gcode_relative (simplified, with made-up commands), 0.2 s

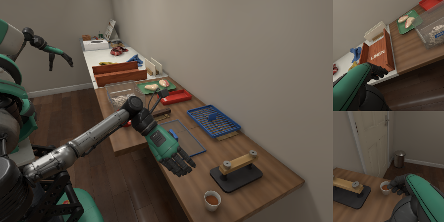R 443 -560 136, 57 -15 -81, -26 -97 0, 77, tips 15 1 125, 21 93 126, 4 93 126, -12 94 122, -28 95 107. L 345 392 202, 0 0 -100, -100 0 0, 96, tips 15 12 123, 21 -106 124, 4 -106 125, -13 -107 122, -28 -104 102. Base. Camera 132 -839 560, 55 64 -53, 76 -65 0

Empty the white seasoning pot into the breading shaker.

T1 G91 G1 X-19.8 Y-43.6 Z1.9 A0.0 B0.2 C-10.9 S77.7
